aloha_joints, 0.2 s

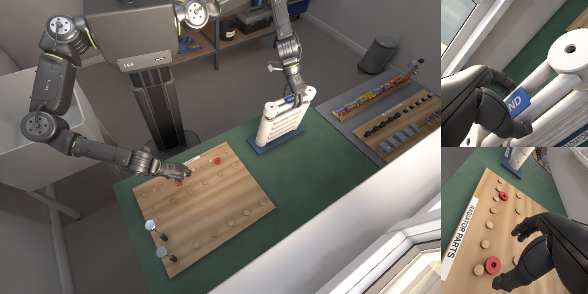R joints 61 31 -90 89 84 -40 -31, 475 -8 852, 0 2 -100, 15 99 2, 65, tips 12 0 105, 20 78 105, 5 78 105, -8 33 56, -17 33 50. L joints 38 111 -61 117 67 -33 38, 391 509 1021, -2 7 -100, -99 -17 0, 46, tips 12 -10 105, 20 -69 105, 5 -69 105, -9 -36 47, -18 -35 43. Torso joints 790. Base. Camera 875 8 1642, -50 21 -84, 35 94 2
[0.670, 1.933, -1.073, 2.048, 1.171, -0.577, 0.662, 0.57, 0.012, -0.010, 0.105, 0.020, -0.069, 0.105, 0.005, -0.069, 0.105, -0.009, -0.036, 0.047, -0.018, -0.035, 0.043, 1.066, 0.537, -1.572, 1.548, 1.467, -0.703, -0.534, 0.81, 0.012, 0.000, 0.105, 0.020, 0.078, 0.105, 0.005, 0.078, 0.105, -0.008, 0.033, 0.056, -0.017, 0.033, 0.050, 0.790, 0.000, 0.000, 0.000]

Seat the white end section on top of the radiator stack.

[0.673, 1.931, -1.079, 2.054, 1.145, -0.579, 0.686, 0.39, 0.013, -0.035, 0.100, 0.019, -0.056, 0.103, 0.005, -0.056, 0.102, -0.009, -0.035, 0.047, -0.018, -0.034, 0.044, 1.066, 0.538, -1.572, 1.549, 1.466, -0.703, -0.534, 0.82, 0.013, 0.000, 0.105, 0.020, 0.078, 0.105, 0.005, 0.078, 0.105, -0.008, 0.034, 0.055, -0.017, 0.033, 0.050, 0.790, 0.000, 0.000, 0.000]
